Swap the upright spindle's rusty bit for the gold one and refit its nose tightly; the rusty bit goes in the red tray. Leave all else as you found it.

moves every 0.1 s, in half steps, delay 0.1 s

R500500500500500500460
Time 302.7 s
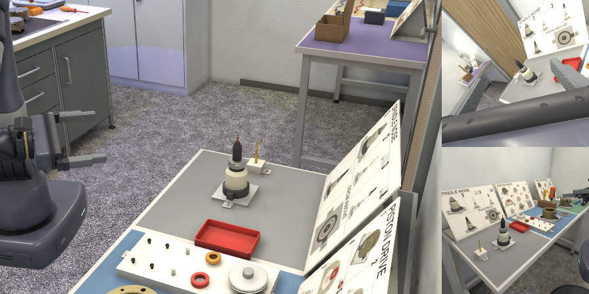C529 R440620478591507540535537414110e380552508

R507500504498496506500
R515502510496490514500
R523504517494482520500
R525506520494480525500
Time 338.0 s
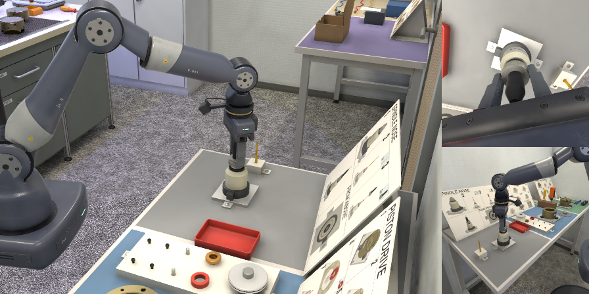C529 R512662526499600499453500588042e437571508

R498490499501390498500
R498490499500414500500
R498496499500458500500
hold
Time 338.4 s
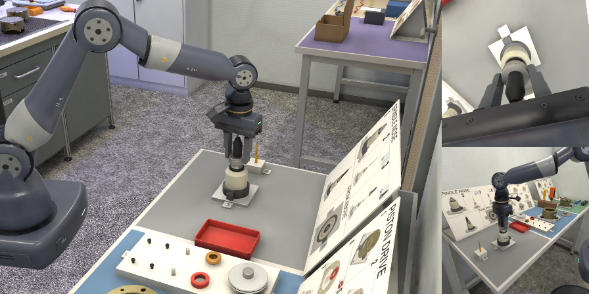C529 R513661526499600499411500546042e437571508

hold
hold
R498482499
R498466499500502500500
R497452498500508500500
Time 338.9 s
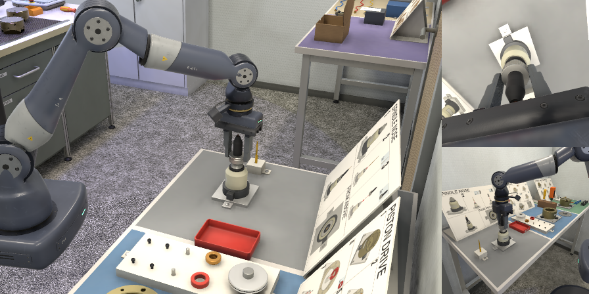C529 R513659526500600499411500546042e436570508

R498442496500514500500
R498428496500524500500
R497418501500534500500
R490426512500538500500
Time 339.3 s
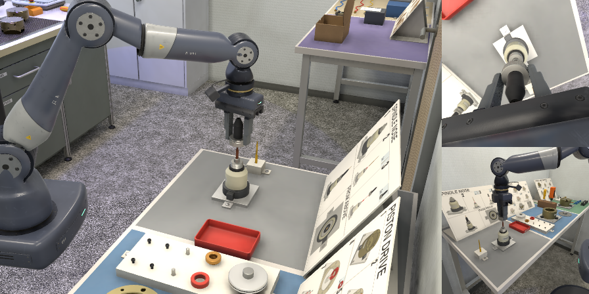C529 R513643526500600499422500562042e432567507

R481448526500536500500
R470478547500538500500
R462504564502538501500
R457514572502538501500
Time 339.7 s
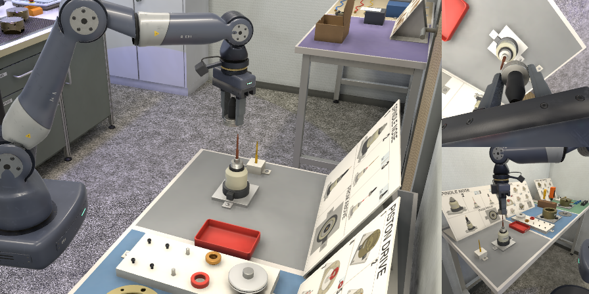C529 R508637534499600499440500580042e429566509

R459518569500536500500
R462526561500536500500
R468534551501538498500
R475544539503538499500
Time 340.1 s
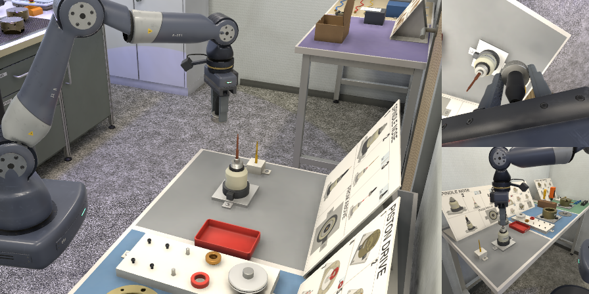C529 R500643549499600499465501594042e425564515

R482554529502538501500
R490568515500538500500
R494576506500536500500
R497580501500538500500
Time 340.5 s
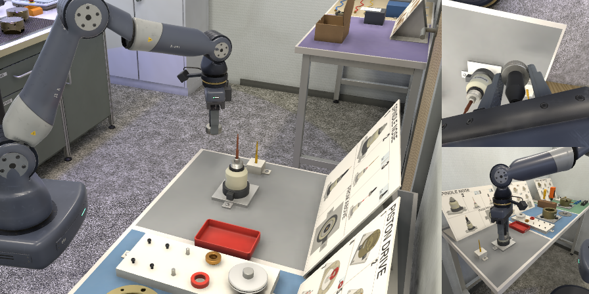C529 R497656554499600499493501600042e427566518

R498584499500538500500
R498584499501538498500
R499580497501536498500
R498566496500530500500
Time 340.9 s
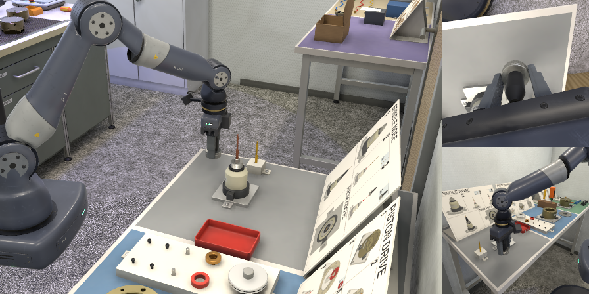C529 R497675555499600499523501597042e433571522

R497550498500522500500
R498534499501512498500
R500518500501504498500
R498508499
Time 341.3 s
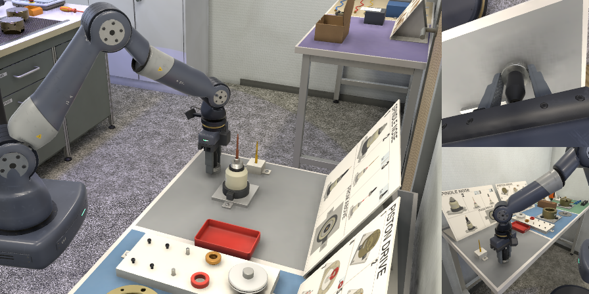C529 R497686555499600500536501593042e437575524

hold
hold
R498502499500500500516
hold
hold
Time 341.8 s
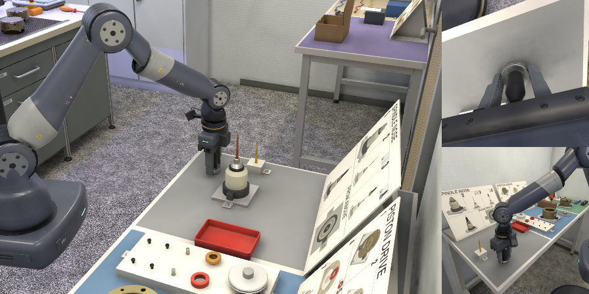C529 R497686555499600500536501593044e438576524

hold
R498496496
hold
R498488499
